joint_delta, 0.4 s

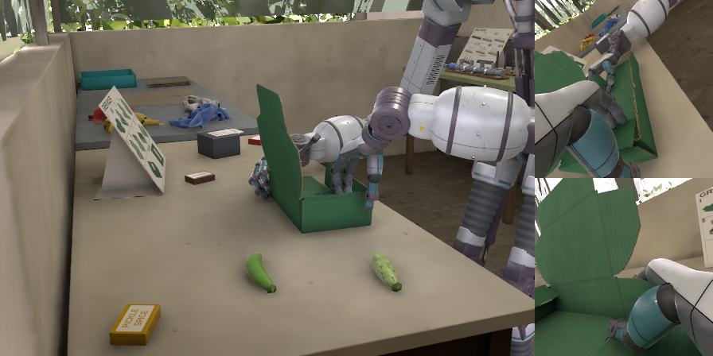R joints 5 25 1 92 101 -33 -31, 616 -257 795, 34 77 -54, 91 -14 38, 30, tips 33 40 151, 30 91 155, 6 90 154. L joints 48 36 -53 101 77 -65 -50, 573 27 854, 5 -7 -100, 5 100 -7, 74, tips 21 -11 153, 30 -104 154, 6 -107 154. Torso joints 547. Base. Camera 1411 1058 1285, -48 -83 -28, -86 51 -3

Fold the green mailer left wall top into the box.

R501495501493502496485513t488487503i500499500m500500500 L537460497400623413321490t500494500i500507500m500502500 B500500500
